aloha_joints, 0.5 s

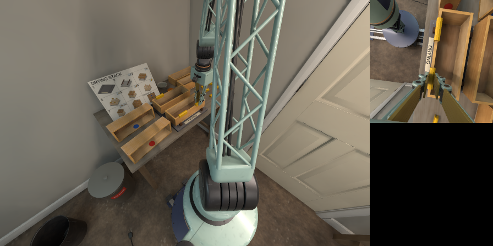R joints 42 27 126 1 28 47, 466 -396 119, 0 0 -100, 100 0 0, 17. Torso joints 64. Base. Camera 36 156 690, 47 -45 -76, -69 -72 0
[0.739, 0.464, 2.195, 0.011, 0.483, 0.827, 0.10, 0.064, 0.000, 0.000, 0.000]

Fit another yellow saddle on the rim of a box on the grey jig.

[0.739, 0.467, 2.197, 0.011, 0.477, 0.827, 0.06, 0.064, 0.000, 0.000, 0.000]
